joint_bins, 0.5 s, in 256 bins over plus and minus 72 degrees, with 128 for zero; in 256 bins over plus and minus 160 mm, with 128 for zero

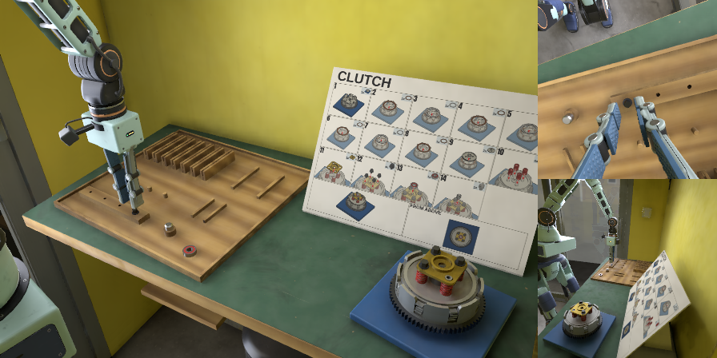R joints -49 34 -18 120 21 30 8, 373 233 67, -1 0 -100, -14 99 0, 23. Torso joints 401. Base. Camera 8 -545 610, 59 60 -54, 69 -72 -6

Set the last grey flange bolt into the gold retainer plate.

128 130 129 127 128 127 128 43 128 128 128 128
